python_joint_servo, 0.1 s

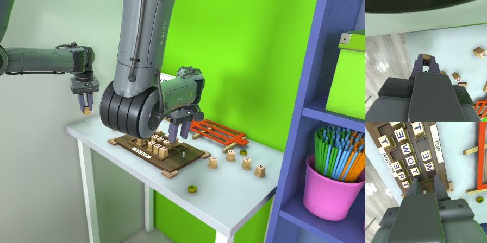R joints -16 -3 -17 103 -23 -83 -41, 315 -52 70, 3 18 -98, 98 -18 0, 40. L joints -32 -2 10 118 27 -82 35, 238 359 82, 5 13 -99, 94 -33 0, 19. Torso joints 621. Base. Camera -340 -586 495, 72 57 -40, 63 -77 4
right.servo_j([-0.274, -0.045, -0.304, 1.798, -0.396, -1.457, -0.713])
right.gripper.move(0.040)
left.servo_j([-0.551, -0.041, 0.169, 2.063, 0.465, -1.431, 0.603])
left.gripper.move(0.019)
torso.move(0.621)
base.move(0.000, 0.000, 0.000)

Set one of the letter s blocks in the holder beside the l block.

right.servo_j([-0.257, -0.033, -0.272, 1.798, -0.365, -1.466, -0.682])
left.servo_j([-0.540, -0.030, 0.117, 2.062, 0.501, -1.470, 0.657])
left.gripper.move(0.000)
